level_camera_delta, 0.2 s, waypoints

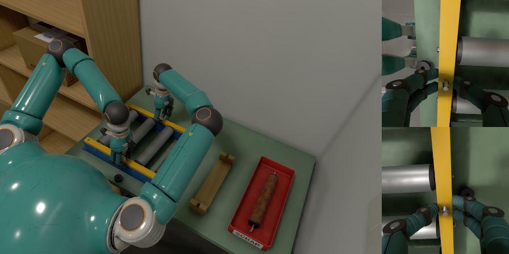R -54 785 804, 0 100 0, 49 0 87, 16, tips 0 -17 145, 12 16 146, -12 16 146. L -174 790 585, 0 100 1, 48 -1 87, 16, tips 0 17 145, 12 -16 146, -12 -16 145. Base. Camera 861, 6 71 70, 100 -9 0

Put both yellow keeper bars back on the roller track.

R500500500500500500487t500502499i500498499m500498499 L500500500500500500487t500497499i500502499m500502499
